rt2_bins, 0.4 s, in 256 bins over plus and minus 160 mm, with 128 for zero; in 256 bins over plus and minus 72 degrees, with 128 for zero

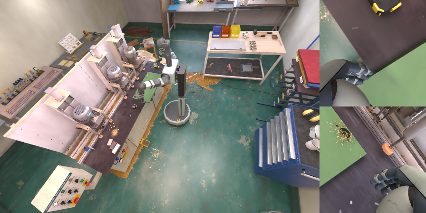R 431 -376 78, -2 2 -100, 100 2 -2, 70, tips 13 -2 105, 17 80 106, 3 81 105, -10 81 102. L 404 297 107, 27 -87 -41, 5 -41 91, 81, tips 13 11 103, 18 -89 104, 4 -90 105, -11 -90 102. Base. Camera -363 1185 1515, 28 -48 -83, -94 -30 -15

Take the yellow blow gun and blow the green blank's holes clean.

0 131 93 129 127 127 195 32 128 128 128 128 128 128 128 128 128 128 128 128 137 131 135 110 125 138 0 128 128 128 128 128 128 128 128 128 128 128 128 128 128 128
